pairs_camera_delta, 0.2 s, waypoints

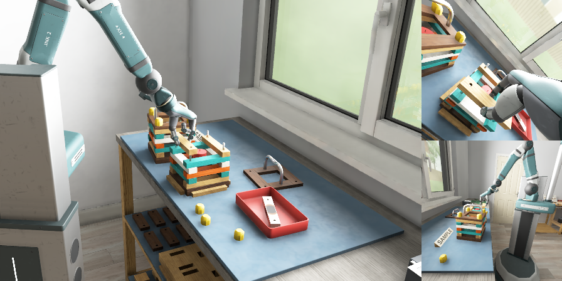R -86 0 1410, -1 94 35, 89 -15 43, 13, tips 15 26 124, 15 64 125, 6 44 63. Base. Camera 714, 3 -92 -38

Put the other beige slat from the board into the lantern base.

position x=+1 y=+1 z=+1 rotation rx=-0.1 ry=+0.1 rz=+0.0 grip=-13 thumb thumb_x=+1 thumb_y=+15 thumb_z=-4 index index_x=+2 index_y=-15 index_z=-5 middle middle_x=+0 middle_y=+0 middle_z=+0 | base forward=+0 left=+0 turn_left=+0.0
